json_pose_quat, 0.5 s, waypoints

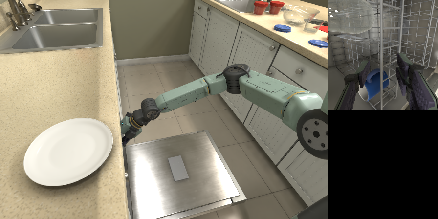R 603 526 633, 0 71 -70, 0 -70 -71, 47. Camera 67 442 1288, 72 -20 -67, -24 -97 3
{"arm": {"position": [0.603, 0.526, 0.633], "rotation": [0.385, -0.923, -0.001, 0.002], "gripper": 0.047}}

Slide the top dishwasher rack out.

{"arm": {"position": [0.607, 0.569, 0.588], "rotation": [0.385, -0.923, 0.001, -0.001], "gripper": 0.038}}
